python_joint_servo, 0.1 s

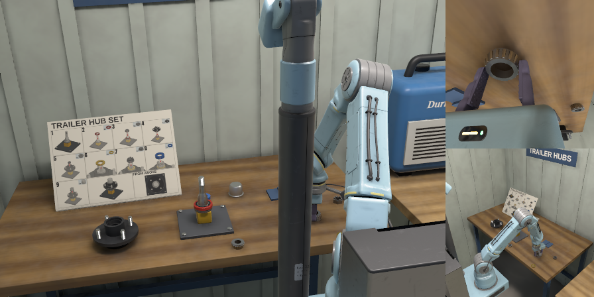R joints 25 40 23 116 -39 35 -64, 509 -56 25, -1 0 -100, -96 26 1, 50. Torso joints 500. Base. Camera -688 385 791, 91 -13 -39, -16 -99 -4
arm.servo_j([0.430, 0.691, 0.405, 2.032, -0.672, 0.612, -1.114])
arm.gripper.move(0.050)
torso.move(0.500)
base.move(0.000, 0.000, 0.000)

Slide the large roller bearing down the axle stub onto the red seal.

arm.servo_j([0.431, 0.643, 0.440, 2.023, -0.651, 0.676, -1.140])
arm.gripper.move(0.041)
